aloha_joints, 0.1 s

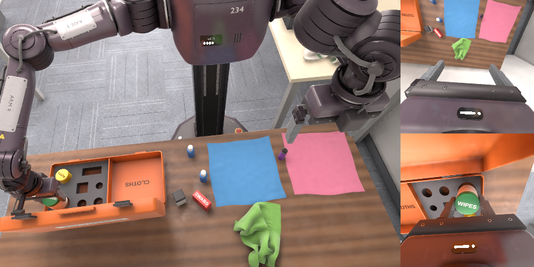R joints 99 69 -125 63 -68 14 86, 456 -588 91, 0 -1 -100, 0 -100 1, 53. L joints 148 -2 -145 64 -84 74 127, 537 117 493, 0 0 -100, 0 100 0, 110. Torso joints 765. Base. Camera 770 -135 939, -50 5 -86, 12 99 -2
[2.590, -0.026, -2.539, 1.114, -1.472, 1.285, 2.212, 1.00, 1.736, 1.206, -2.179, 1.099, -1.183, 0.245, 1.500, 0.49, 0.765, 0.000, 0.000, 0.000]

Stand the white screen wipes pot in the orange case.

[2.590, -0.027, -2.540, 1.114, -1.472, 1.286, 2.212, 1.00, 1.730, 1.201, -2.179, 1.092, -1.179, 0.249, 1.499, 0.46, 0.765, 0.000, 0.000, 0.000]
